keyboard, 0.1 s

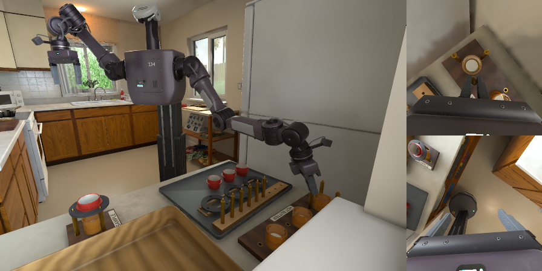R -578 -8 875, 0 100 0, -96 0 27, 110. L 374 359 610, 38 93 -5, -10 -1 -99, 12. Base. Camera 452, 0 26 97, 100 1 0

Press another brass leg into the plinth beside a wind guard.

L> z15
